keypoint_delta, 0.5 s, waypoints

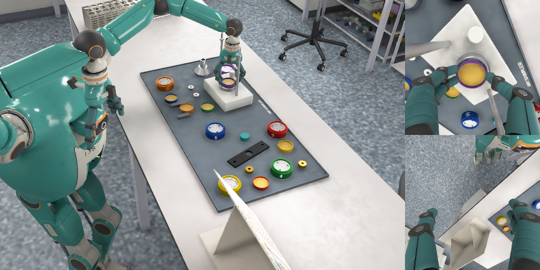R -247 741 895, 0 100 0, 32 0 95, 126, tips 0 -75 146, 12 74 147, -12 74 147. L 120 1019 1531, -2 100 -2, 97 2 -24, 48, tips 0 33 145, 12 -33 147, -12 -33 147. Base. Camera 1108, 1 65 76, 100 -1 0

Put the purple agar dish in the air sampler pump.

R501500500500500501498500501 L500500500505500499496500501t500502500i500498500m500498500 B499500500
